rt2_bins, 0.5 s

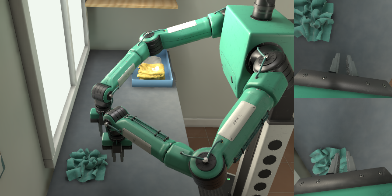R 670 65 889, 0 7 -100, -100 1 0, 18. L 598 252 920, -1 -6 -100, -100 0 1, 18. Base. Camera 542 1113 1782, -5 -83 -55, -100 3 3

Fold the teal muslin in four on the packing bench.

0 128 143 106 149 127 127 255 169 120 94 106 127 127 254 128 128 128
